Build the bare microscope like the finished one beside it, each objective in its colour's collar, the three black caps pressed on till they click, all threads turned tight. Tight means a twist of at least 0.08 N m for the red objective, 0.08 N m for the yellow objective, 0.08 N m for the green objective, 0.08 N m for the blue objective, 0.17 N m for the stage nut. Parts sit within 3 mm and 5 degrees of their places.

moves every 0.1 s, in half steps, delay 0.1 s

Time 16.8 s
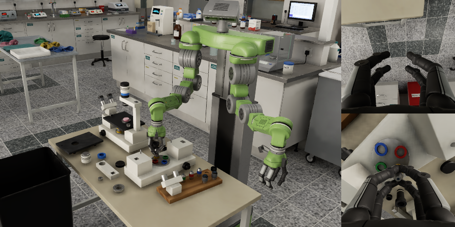C522 R484710636499600500400499496000t519497646i518506646m482504646r482495646e517654705 L607692539500600500585500553035t518525647i518475647m482475647r482525647e597646614

R499498503499594498500
R499498503500618500500
R501498502500620500500
R501498502498620501500
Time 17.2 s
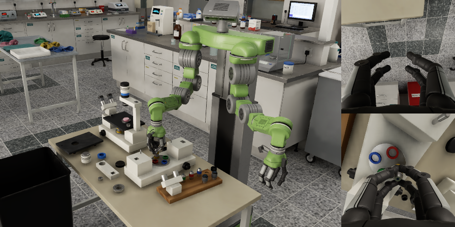C522 R483709636500600500411500546000t519497646i518506646m482504646r482496646e517657705 L607692539500600500585500553035t518525647i518475647m482475647r482525647e597646614

R501498502498620501500
R499500503500620500500
R496500502500620500500
R495500504500618500500
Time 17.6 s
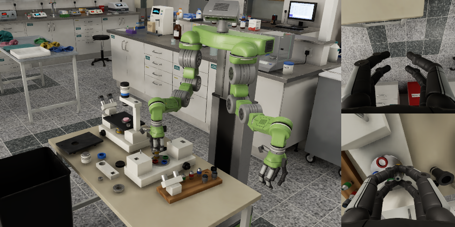C522 R484709636500600499467500594000t519497646i518506646m482504646r482496646e516661705 L607692539500600500585500553035t518525647i518475647m482475647r482525647e597646614

R495498504500620500500
R498498505500620500500
R498500505500620500500
R498500505500618500500
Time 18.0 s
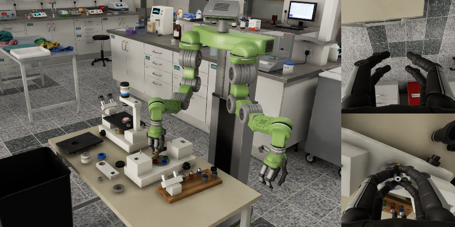C522 R484709636500600500558500582000t519497646i518506646m482504646r482496646e516665704 L608692539500600500585500553035t518525647i518475647m482475647r482525647e597646614

R498500505500618500500
R501498506500620500500
R501500506500620500500
R502500505502620499500e498504496
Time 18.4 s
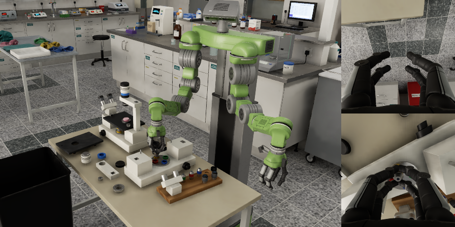C522 R484709636500600499599500511000t519497646i518506646m482504646r482496646e516669703 L607692539500600500585500553035t518525647i518475647m482475647r482525647e597646614

R502500505502620499500e498496496
R503498503500620500500e499494498
R503500503500620500500
R503500503500618500500e498502496
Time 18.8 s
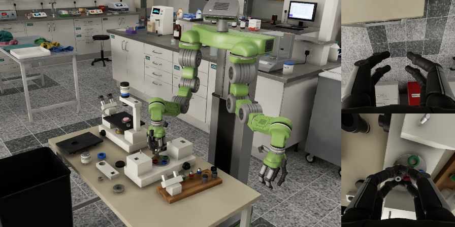C522 R484709636500600500574500433000t519497646i518506646m482505646r482496646e516670703 L607692539500600500585500553035t518525647i518475647m482475647r482525647e597645614

R503500503500618500500e498498496
R503500501499620498500e498498496
R503500501499620498500e498502496
R503498501500620500500e498500496
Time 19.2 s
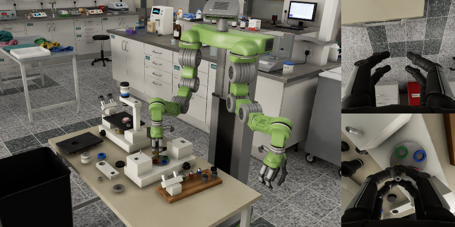C522 R484709636500600500499500400000t519497646i518506646m482504646r482496646e516670702 L607692539500600500585500553035t518525647i518475647m482475647r482525647e597645614

R503498501500620500500
R502498499500620500500
R502498499500610500500e497510493
R502498499500572500500
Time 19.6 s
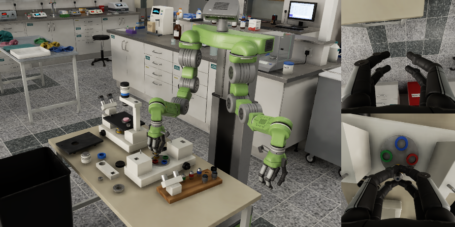C522 R484709635500600500424500435000t519497646i518506646m482504646r482496646e515672701 L607692539500600500585500553035t518525647i518475647m482475647r482525647e597645614

hold
hold
R503498501497500499500
hold
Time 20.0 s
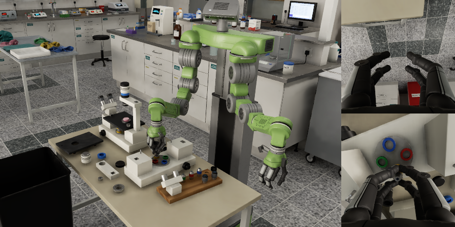C522 R484709635500600500407500462000t519497646i518506646m482504646r482496646e515672701 L607692539500600500585500553035t518525647i518475647m482475647r482525647e597645614

hold
R503496501500448500500i500456463r500542465
R502494504500400500500t500522485i500466476m500467477r500532477
R500494504500374500500t500503496i500489493m500491494r500509494
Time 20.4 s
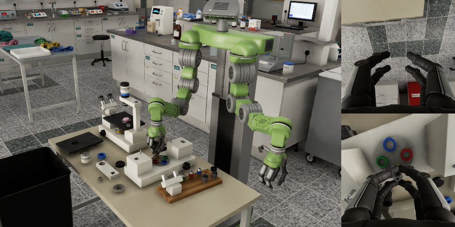C522 R484709635500600500412500452000t519497646i518506646m482504646r482495646e515672701 L607692539500600500585500553035t518525647i518475647m482475647r482525647e597645614

R500496504500372500500t500489500i500508499m500509500r500491500
R501498502500372500500t500488501i500511501m500512501r500489501
R501498502500374500500
R501498502500374500500m500506501
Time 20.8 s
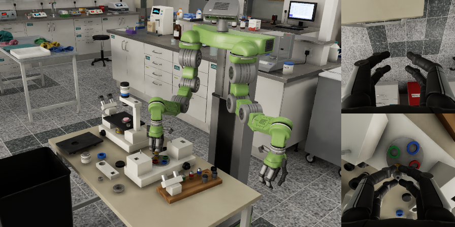C522 R484709636500600500482500402007t519488646i518511645m482510646r482489645e515668702 L608692539500600500585500553035t518525647i518475647m482475647r482525647e597645614

R500500504500374500500i500502500
R500498504500374500500
R499498503500374500500
R501498502498374501500
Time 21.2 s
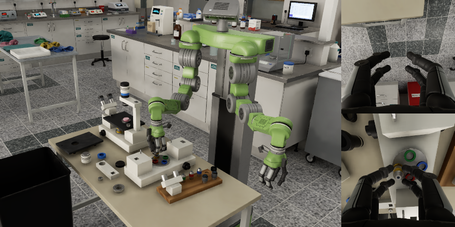C522 R484709636500600500565500424016t519484647i518516647m482516647r482484647e516665703 L607692539500600500585500553035t518525647i518475647m482475647r482525647e597645614

R501500502500374500500
R502500504500376500500
R501498502500376500500
R499500503498374501500
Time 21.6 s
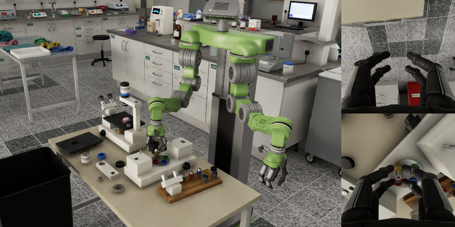C522 R484709636500600500600500503016t519484647i518516646m482516647r482484647e516661704 L607692539500600500585500553035t518525647i518475647m482475647r482525647e597645614

R501498502498374501500
R502500504500374500500
R502498504500374500500
R499498503500374500500
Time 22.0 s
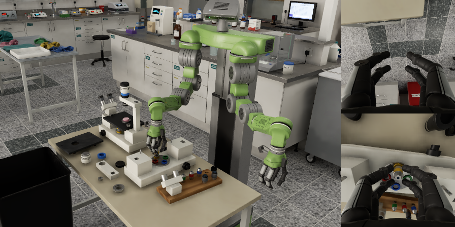C522 R484709636500600500560500580016t519484647i518516646m482516647r482484647e517657705 L607692539500600500585500553035t518525647i518475647m482475647r482525647e597645614

R499498503500374500500
R501500502500374500500
R501500502498376501500t500503500i500498500m500497500r500503500e500496500
R501498502498374501500t500505500i500495500m500495500r500505500
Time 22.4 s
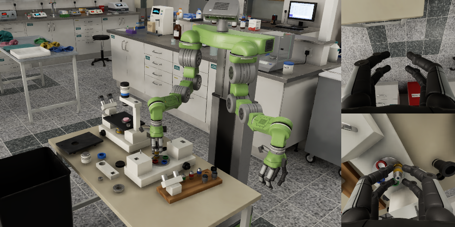C522 R484709636500600500476500597016t519484647i518516646m482516647r482484647e517653705 L607692539500600500585500553035t518525647i518475647m482475647r482525647e597645614

R499498503500374500500m500495500r500505500
R501500502500374500500t500505500i500495500m500495500r500505500
R502504504500382500500t500505500i500495500m500495500r500505500e500498500 Le499498498
R502504504500424500500t500505500i500495500m500495500r500505500
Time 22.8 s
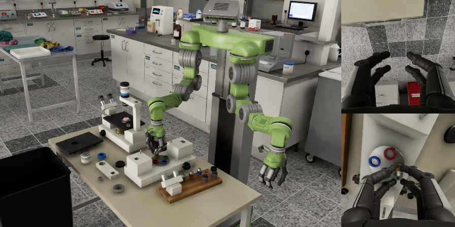C522 R484709636500600500409500542006t519489647i518511647m482511647r482489647e517651705 L607692539500600500585500553035t518525647i518475647m482475647r482525647e597645614

R499500503500476500500t500505500i500495500m500495500r500506500
R498498501499542498500t500502500i500497499m500497499r500504499
R497498499500592500500t500510495i500486493m500486493r500515493
R495500498500618500500t500512494i500482491m500482491r500518491
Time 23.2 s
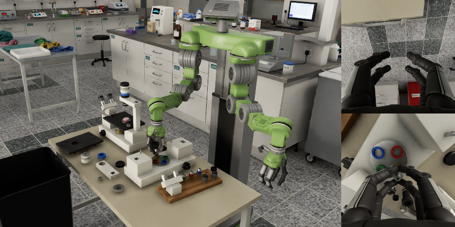C522 R484709636500600500402500522000t519494647i518508647m482507647r482493647e517652705 L607692539500600500585500553035t518525647i518475647m482475647r482525647e597645614

R495498498498622501500t500504498i500493497m500493497r500506497
R494498501498622501500t500503499i500495498m500495498r500504498
R494498501500622500500t500502499
R493498503500622500500i500496498r500504498
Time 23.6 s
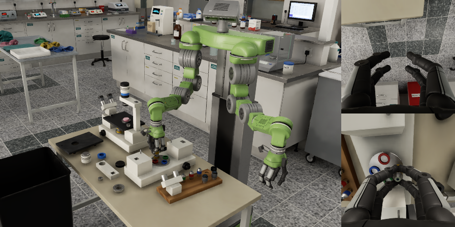C522 R483709636500600500451500587000t519494646i518506646m482507646r482495646e516657705 L608692539500600500585500553035t518525647i518475647m482475647r482525647e597645614

R494498505501622502500m500495498
R494498507501622502500
R497498508501622502500e501512502
R497498508501624502500
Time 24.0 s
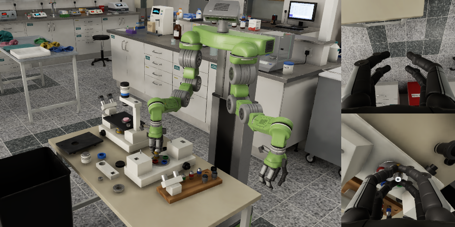C522 R483709636501600500534500594000t519494646i518507646m482507647r482494646e516661704 L608692539500600500585500553035t518525647i518475647m482475647r482525647e597645614

R497498508500624500500r500504498
R499498507500622500500
R501498508500622500500
R501498508501622502500
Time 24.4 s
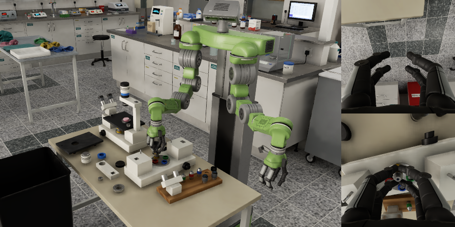C522 R484709636501600500594499535000t519494646i518507646m482507647r482494647e516664704 L608692539500600500585500553035t518525647i518475647m482475647r482525647e597645614

R503498507501622502500
R505498506500624500500
R506500504499624498500m500495498
R506500504499622498500e500508496
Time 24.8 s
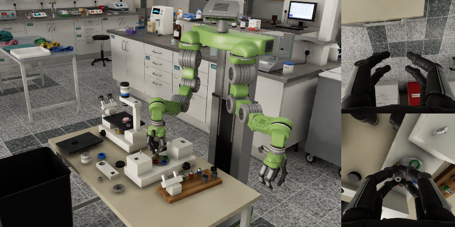C522 R484709636500600500587500452000t519494646i518507646m482507647r482494647e516669704 L607692539500600500585500553035t518525647i518475647m482475647r482525647e597645614

R505498502500622500500t500502499
R507498501502622499500i500496499e499500492
R505498498499622498500e499500492
R505498498499622498500t500502498e497498493
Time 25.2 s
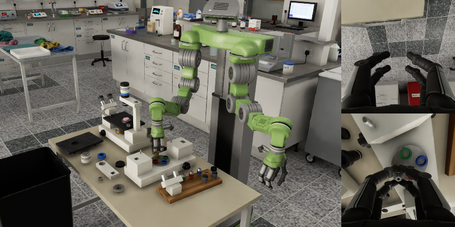C522 R484709636499600500520500402000t519494647i518507646m482507647r482494646e516670703 L607692539500600500585500553035t518525647i518475647m482475647r482525647e597645615

R504498498500622500500e498500496
R504498498500622500500i500497498
R501498497500622500500i500497498
R500498496499622498500
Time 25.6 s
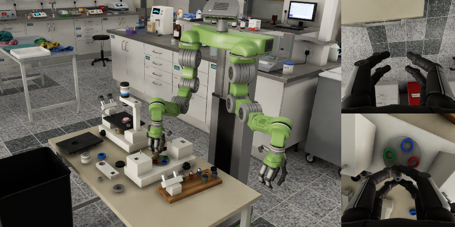C522 R484709635500600500438500421000t519493646i518506646m482507647r482494646e516671702 L607692539500600500585500553035t518525647i518475647m482475647r482525647e597645614

R498498496497614499500e495510494
R501498497498574501500
R504498498500530500500
R503498497
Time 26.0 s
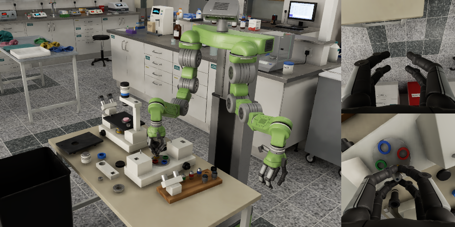C522 R483709635500600500401500483000t519493646i518506646m482507647r482494646e515673701 L607692539500600500585500553035t518525647i518475647m482475647r482525647e597645614

hold
R501496497498490501500
R501494502498452501500t500499500i500501500m500499499r500501499
R501492506497408499500t500493501i500507501m500506500r500494500
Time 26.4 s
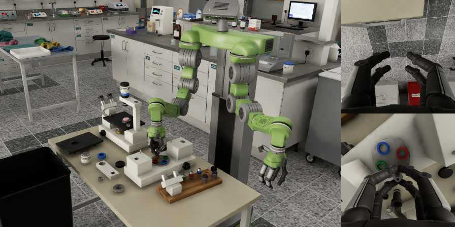C522 R484709635500600500401500484000t519493646i518506646m482507647r482494646e515673700 L607692539500600500585500553035t518525647i518475647m482475647r482525647e597645614

R501492506499382498500t500489501i500511501m500510500r500490500
R500496504500376500500m500510501r500491500
R500500504500378500500m500506500
R499500503500380500500t500499500i500502500r500498500
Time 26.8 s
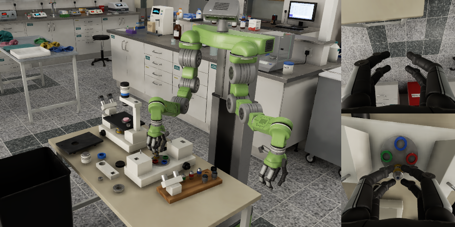C522 R484708635500600500437500422016t519483647i518515647m482515647r482485647e515670702 L608692539500600500585500553035t518525647i518475647m482475647r482525647e597645614

R499498503500380500500
R501498502500378500500t500501500
R502500504500378500500
R501498502498378501500t500501500i500499500m500499500r500501500
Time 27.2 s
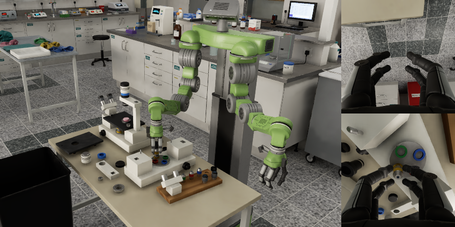C522 R483709636500600500518500402019t519482647i518517647m482517646r482483647e516666703 L607692539500600500585500553035t518525647i518475647m482475647r482525647e597645614

R501498502500380500500
R501498502500380500500
R502500504500380500500
R499498503500378500500
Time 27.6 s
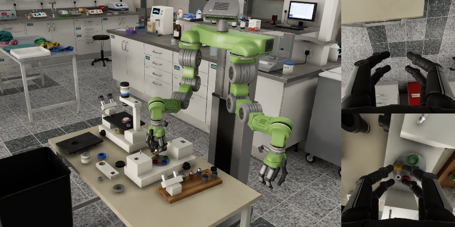C522 R484708636500600500586500449017t519483647i518517647m482516646r482484647e516663704 L607692539500600500585500553035t518525647i518475647m482475647r482525647e597645614

R499498503500378500500
R499498503500378500500
R502500504500380500500
R502500504498380501500
